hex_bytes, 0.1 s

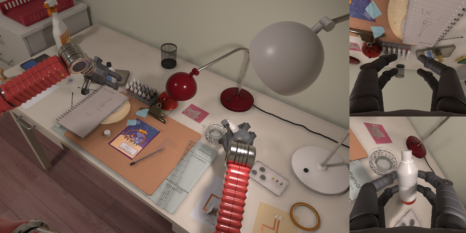R 232 744 619, 19 57 80, 81 -55 20, 35, tips 18 -25 146, 18 25 146, -18 25 146, -18 -26 146. L -243 674 828, 24 81 54, -91 0 42, 44, tips 18 30 146, 18 -30 147, -18 -30 146, -18 30 147. Camera 838, 1 72 69, 100 -2 0

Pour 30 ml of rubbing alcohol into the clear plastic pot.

86B77E79881789988ED75800800800800800800800800800800800800800800800800800800A69800800800800800800800800800800800800
